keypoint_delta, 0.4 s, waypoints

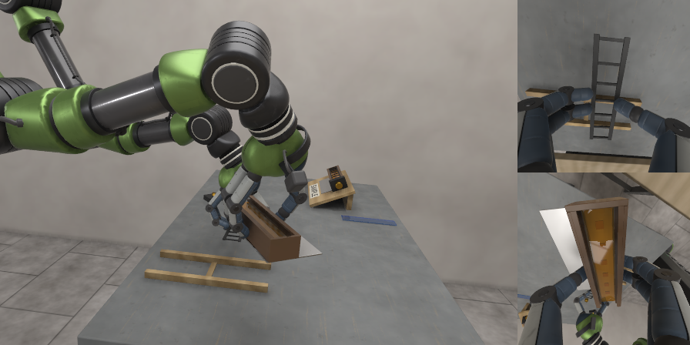R 18 216 513, -10 97 23, -91 0 -41, 38, tips 0 -26 145, 12 29 146, -12 29 146. L -26 345 769, -1 99 -11, 100 0 -8, 26, tips 0 22 129, 12 -22 131, -12 -22 131. Base. Camera 408, 2 27 96, 100 -7 0

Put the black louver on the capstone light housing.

R499498500488500494515500506t500529487i500476493m500478494 L466394447489502531520502508t500492496i500507497m500507497 B500500500
